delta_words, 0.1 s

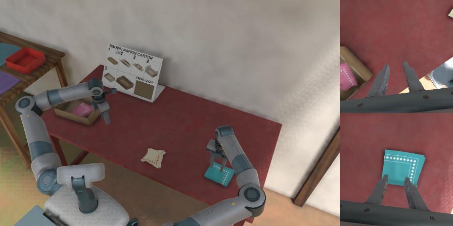R 270 1278 895, 0 100 -1, 88 0 -47, 45. L -340 1213 1168, 4 99 11, 55 7 -83, 39. Base. Camera 2158, 1 70 71, 100 -2 0

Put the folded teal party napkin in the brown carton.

R right 1 down 2 away 1 tipaway 0 L right 27 down 1 near 47 tipaway 1 cw 3 tipright 1 open 3 B500500500
